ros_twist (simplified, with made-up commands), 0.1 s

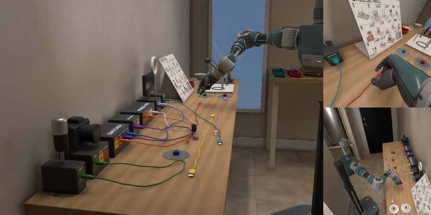R 428 -480 83, 49 -9 -87, -18 -98 0, 12, tips 15 28 125, 15 66 126, 6 43 74, -10 41 66, -21 39 60. Base. Camera 1442 1216 454, -40 -89 -23, -91 42 -2

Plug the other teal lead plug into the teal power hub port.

twist: {linear: {x: 0.117, y: 0.255, z: 0.006}, angular: {x: -0.03, y: -0.04, z: 0.48}}
gripper: {position: 0.012}
thumb: {thumb_x: 0.000, thumb_y: 0.000, thumb_z: 0.000}
index: {index_x: 0.000, index_y: 0.000, index_z: 0.000}
middle: {middle_x: 0.000, middle_y: 0.000, middle_z: 0.000}
ring: {ring_x: 0.000, ring_y: 0.000, ring_z: 0.000}
little: {little_x: 0.000, little_y: 0.000, little_z: 0.000}
cmd_vel: {linear: {x: 0.000, y: 0.000}, angular: {z: 0.00}}
